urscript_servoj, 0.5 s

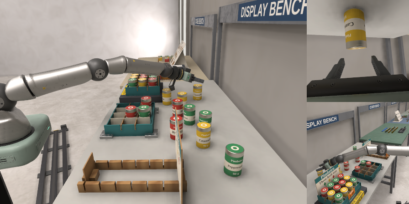R joints -13 76 13 30 -61 11 -130, 949 244 123, 91 18 -37, -19 98 0, 70. Torso joints 479. Base. Camera 467 -835 449, 18 91 -36, 98 -21 -5
servoj([-0.2244, 1.3298, 0.2312, 0.5159, -1.0586, 0.1851, -2.2706])
rq_move(94)
set_torso([0.479])
set_base([0.000, 0.000, 0.0000])

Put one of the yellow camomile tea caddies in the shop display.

servoj([-0.2609, 1.3958, 0.0843, 0.4985, -1.0824, 0.1194, -2.1102])
set_base([0.000, 0.000, -0.0001])
